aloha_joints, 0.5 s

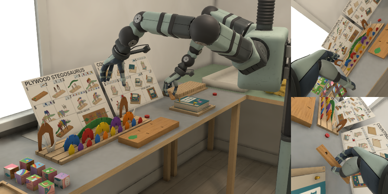R joints 115 14 -21 91 -40 3 -43, 539 -292 91, -1 0 -100, 85 53 -1, 17, tips 13 25 104, 20 55 105, 6 54 105, -9 35 47. L joints 148 61 37 92 50 -22 -79, 530 372 325, 0 0 -100, -91 41 1, 81, tips 13 10 103, 18 -89 104, 3 -89 105, -11 -90 102. Torso joints 748. Base. Camera -111 1612 694, 37 -88 -30, -92 -39 0
[2.581, 1.063, 0.640, 1.611, 0.870, -0.384, -1.375, 1.00, 0.013, 0.010, 0.103, 0.018, -0.089, 0.104, 0.003, -0.089, 0.105, -0.011, -0.090, 0.102, 2.009, 0.246, -0.365, 1.596, -0.706, 0.053, -0.751, 0.22, 0.013, 0.025, 0.104, 0.020, 0.055, 0.105, 0.006, 0.054, 0.105, -0.009, 0.035, 0.047, 0.748, 0.000, 0.000, 0.000]

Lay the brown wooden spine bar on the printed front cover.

[2.580, 1.062, 0.640, 1.611, 0.869, -0.384, -1.375, 1.00, 0.013, 0.010, 0.103, 0.018, -0.089, 0.104, 0.003, -0.089, 0.105, -0.011, -0.090, 0.102, 2.019, 0.282, -0.470, 1.623, -0.942, -0.141, -1.106, 0.04, 0.013, 0.036, 0.101, 0.019, 0.049, 0.104, 0.005, 0.048, 0.103, -0.009, 0.036, 0.047, 0.748, 0.000, 0.000, 0.000]
